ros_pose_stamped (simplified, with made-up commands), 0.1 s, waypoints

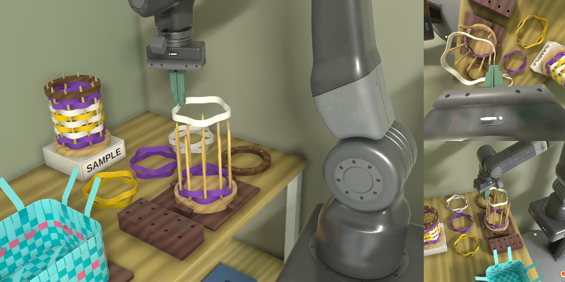R 468 -108 220, 1 0 -100, 96 27 1, 0. Camera -23 680 613, 41 -78 -47, -89 -45 -4
pose: {position: {x: 0.4684, y: -0.1084, z: 0.2197}, orientation: {x: 0.604, y: 0.797, z: 0.001, w: 0.004}}
gripper: {position: 0.0000}

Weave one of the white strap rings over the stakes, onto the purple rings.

pose: {position: {x: 0.4602, y: -0.0972, z: 0.2144}, orientation: {x: 0.615, y: 0.789, z: 0.000, w: -0.001}}
